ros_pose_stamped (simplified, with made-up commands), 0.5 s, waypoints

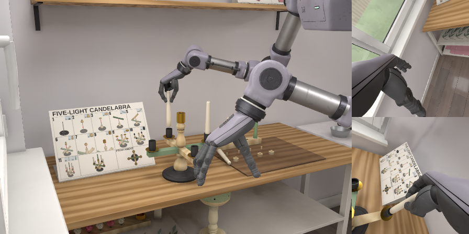R 515 -437 305, 2 -3 -100, 98 -18 2, 8, tips 15 36 124, 21 59 125, 5 60 125, -12 43 56, -28 41 50. L 317 326 304, -15 17 -97, -99 4 16, 96, tips 15 12 123, 26 -105 124, 5 -106 125, -16 -106 122, -40 -102 103. Base. Camera 384 1024 618, 7 -96 -26, -100 -7 0
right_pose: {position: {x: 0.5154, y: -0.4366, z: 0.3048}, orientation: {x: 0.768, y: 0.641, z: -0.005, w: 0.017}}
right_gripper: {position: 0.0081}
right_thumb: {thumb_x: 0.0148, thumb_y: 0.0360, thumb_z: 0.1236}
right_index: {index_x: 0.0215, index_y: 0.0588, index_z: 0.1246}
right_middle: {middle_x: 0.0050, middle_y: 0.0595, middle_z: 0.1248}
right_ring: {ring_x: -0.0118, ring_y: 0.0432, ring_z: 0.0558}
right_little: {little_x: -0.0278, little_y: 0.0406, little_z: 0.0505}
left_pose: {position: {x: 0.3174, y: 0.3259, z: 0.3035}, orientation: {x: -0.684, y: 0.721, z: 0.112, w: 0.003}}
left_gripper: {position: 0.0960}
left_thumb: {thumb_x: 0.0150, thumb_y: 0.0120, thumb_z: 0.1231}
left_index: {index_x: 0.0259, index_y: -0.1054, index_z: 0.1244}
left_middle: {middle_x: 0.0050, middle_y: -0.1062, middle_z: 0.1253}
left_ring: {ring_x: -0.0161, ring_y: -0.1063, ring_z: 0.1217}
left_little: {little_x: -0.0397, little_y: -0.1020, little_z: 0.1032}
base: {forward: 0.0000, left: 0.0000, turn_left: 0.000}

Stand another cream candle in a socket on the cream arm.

right_pose: {position: {x: 0.5145, y: -0.4347, z: 0.2942}, orientation: {x: 0.768, y: 0.640, z: -0.005, w: 0.018}}
right_gripper: {position: 0.0000}
right_thumb: {thumb_x: 0.0178, thumb_y: 0.0610, thumb_z: 0.1129}
right_index: {index_x: 0.0205, index_y: 0.0457, index_z: 0.1196}
right_middle: {middle_x: 0.0050, middle_y: 0.0450, middle_z: 0.1174}
right_ring: {ring_x: -0.0117, ring_y: 0.0428, ring_z: 0.0558}
right_little: {little_x: -0.0276, little_y: 0.0406, little_z: 0.0504}
left_pose: {position: {x: 0.3175, y: 0.3258, z: 0.3035}, orientation: {x: -0.684, y: 0.721, z: 0.112, w: 0.003}}
base: {forward: -0.0004, left: -0.0005, turn_left: 0.000}
